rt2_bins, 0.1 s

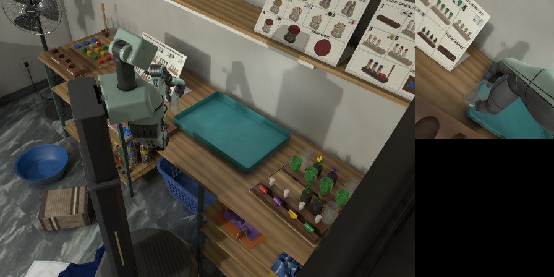R 348 540 165, 0 0 -100, 88 47 0, 51, tips 20 22 149, 31 91 150, 8 92 150, -13 51 67. Base. Camera -116 -1086 1400, 28 68 -68, 93 -36 3

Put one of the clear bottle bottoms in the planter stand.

0 112 138 128 128 128 130 175 128 128 128 128 128 128 128 128 128 128 128 128 128 128 128
